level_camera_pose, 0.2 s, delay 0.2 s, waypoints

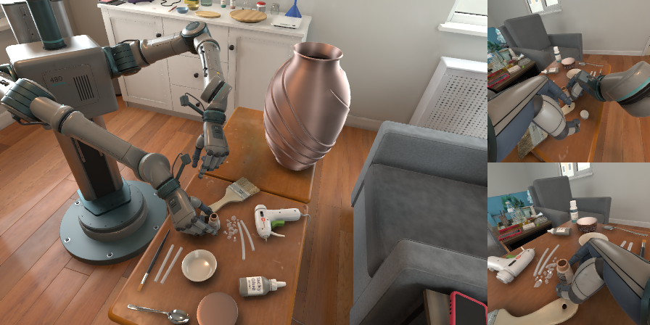R -50 642 483, 72 68 10, 15 -1 -99, 21, tips 15 19 122, 15 75 123, 6 36 86, -8 31 77, -18 32 69. L -98 551 600, -41 89 -22, -46 1 89, 16, tips 15 -23 122, 15 -71 123, 6 -36 86, -9 -32 78, -18 -32 70. Camera 661, 4 65 76, 100 -5 0
R488660371572568510515499401021t500500500i500500500m500500500r500500500l500500500 L476638400459589478454501589016t500500500i500500500m500500500r500500500l500500500

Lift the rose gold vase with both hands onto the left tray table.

R488660370572568510515499401023t500499500i500502500r499500501l500501501 L475638400459589478454501589016t500501500r501501499l501500500
